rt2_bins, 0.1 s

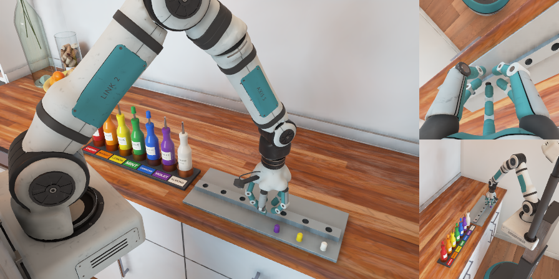R 531 -133 93, 0 1 -100, 95 33 0, 31, tips 0 -23 147, 22 -8 146, 14 19 146, -14 19 147, -22 -7 147. Base. Camera -40 -514 774, 56 60 -57, 73 -69 -1

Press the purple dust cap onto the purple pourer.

0 130 120 121 128 128 128 205 128 128 128 128 128 128 128 128 128 128 128 128 128 128 128 128 128 128
